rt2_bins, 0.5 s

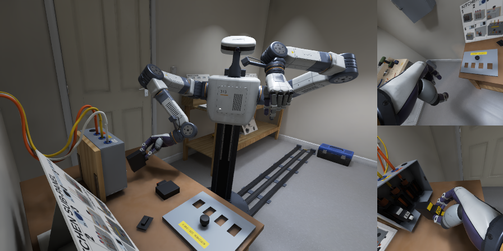R 540 -334 103, 68 -42 -60, -52 -85 0, 18, tips 15 28 124, 23 62 125, 6 61 125, -10 43 56, -22 42 51. L 540 141 339, 0 0 -100, -98 -17 0, 26, tips 15 -19 125, 15 -75 125, 6 -43 74, -10 -40 66, -22 -39 59. Base. Camera 1222 20 497, -92 -22 -32, -25 97 4

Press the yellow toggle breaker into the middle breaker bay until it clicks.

0 157 96 125 103 90 131 245 128 128 128 128 128 128 128 128 128 128 128 128 128 128 128 128 128 128 128 128 128 186 128 128 128 128 128 128 128 128 128 128 128 128 128 128 128 128 128 128
